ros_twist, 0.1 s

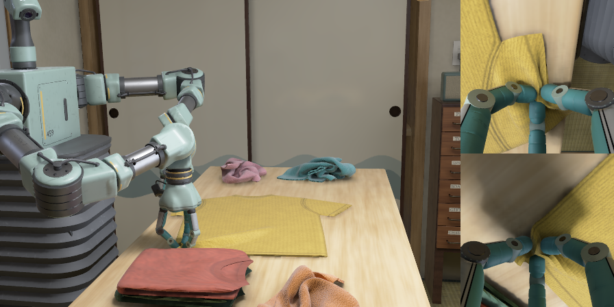R 500 -203 832, 0 0 -100, 91 42 0, 11, tips 0 -15 144, 11 6 143, -11 6 143. L 405 94 832, 0 0 -100, -87 -50 0, 6, tips 0 13 142, 9 -5 141, -8 -5 141. Base. Camera 850 -1367 1290, -19 96 -20, 98 19 -3

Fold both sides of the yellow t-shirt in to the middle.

right_twist: {linear: {x: 0.002, y: 0.003, z: 0.001}, angular: {x: 0.00, y: 0.00, z: 0.00}}
right_gripper: {position: 0.018}
right_thumb: {thumb_x: 0.000, thumb_y: 0.000, thumb_z: 0.000}
right_index: {index_x: 0.014, index_y: 0.002, index_z: 0.002}
right_middle: {middle_x: -0.012, middle_y: 0.002, middle_z: 0.004}
left_twist: {linear: {x: 0.002, y: -0.002, z: -0.007}, angular: {x: 0.00, y: 0.00, z: 0.00}}
left_gripper: {position: 0.015}
left_thumb: {thumb_x: 0.000, thumb_y: 0.014, thumb_z: 0.003}
left_index: {index_x: 0.000, index_y: 0.000, index_z: 0.000}
left_middle: {middle_x: -0.009, middle_y: -0.005, middle_z: 0.006}
cmd_vel: {linear: {x: 0.000, y: 0.000}, angular: {z: 0.00}}
